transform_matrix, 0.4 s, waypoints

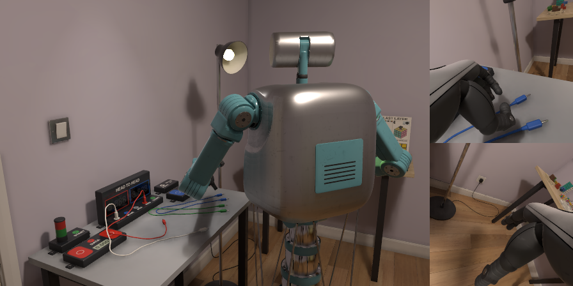R 367 -360 -12, 0 0 -100, 100 0 0, 96, tips 15 -12 123, 21 106 124, 4 106 125. L 527 129 60, 5 -47 -88, -100 -1 -6, 10, tips 17 -29 107, 18 -65 108, 6 -44 75. Base. Camera -921 712 657, 90 -37 -23, -38 -92 -1
right matrix: -0.001 1.000 0.000 0.367 1.000 0.001 -0.001 -0.360 -0.001 0.000 -1.000 -0.012; gripper: 0.096; thumb: 0.015 -0.012 0.123; index: 0.021 0.106 0.124; middle: 0.004 0.106 0.125
left matrix: -0.021 -0.998 0.055 0.527 -0.883 -0.007 -0.470 0.129 0.470 -0.058 -0.881 0.060; gripper: 0.010; thumb: 0.017 -0.029 0.107; index: 0.018 -0.065 0.108; middle: 0.006 -0.044 0.075
base: 0.000 0.000 0.000

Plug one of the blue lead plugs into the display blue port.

right matrix: -0.001 1.000 -0.001 0.367 1.000 0.001 -0.001 -0.360 -0.001 -0.001 -1.000 -0.012
left matrix: 0.069 -0.996 0.061 0.528 -0.771 -0.092 -0.630 0.114 0.633 -0.004 -0.774 0.035
